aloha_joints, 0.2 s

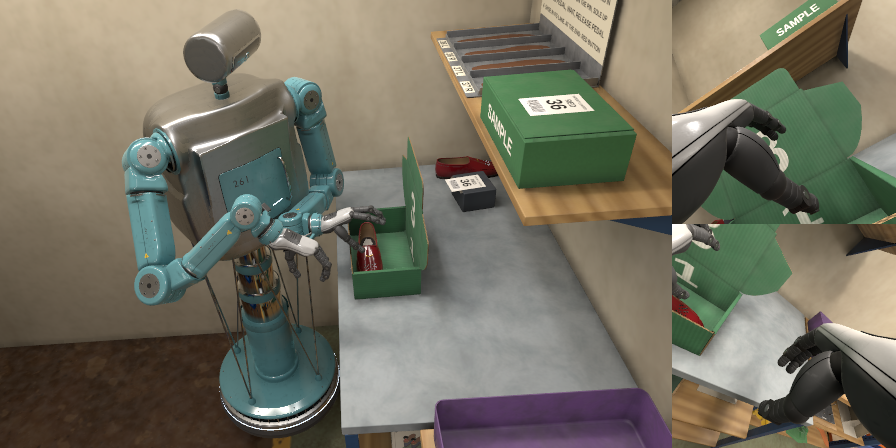R joints 37 25 -41 128 31 -89 25, 420 -62 1044, 9 6 -99, 81 58 11, 51, tips 15 13 124, 21 80 125, 4 80 125. L joints 6 12 -59 111 -88 -104 87, 383 175 1007, 67 51 -54, -30 -48 -82, 89, tips 15 6 124, 21 -99 126, 4 -99 125. Torso joints 393. Base. Camera 1235 -591 1901, -64 49 -60, 65 75 -8
[0.113, 0.209, -1.030, 1.938, -1.544, -1.815, 1.511, 0.93, 0.015, 0.006, 0.124, 0.021, -0.099, 0.126, 0.004, -0.099, 0.125, 0.651, 0.434, -0.722, 2.240, 0.538, -1.560, 0.430, 0.54, 0.015, 0.013, 0.124, 0.021, 0.080, 0.125, 0.004, 0.080, 0.125, 0.393, 0.000, 0.000, 0.000]

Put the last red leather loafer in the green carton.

[-0.066, 0.221, -0.926, 1.962, -1.755, -1.798, 1.631, 0.93, 0.015, 0.005, 0.124, 0.021, -0.099, 0.126, 0.004, -0.099, 0.125, 0.652, 0.433, -0.722, 2.241, 0.538, -1.562, 0.430, 0.53, 0.015, 0.014, 0.124, 0.021, 0.079, 0.124, 0.004, 0.080, 0.125, 0.393, 0.000, 0.000, 0.000]
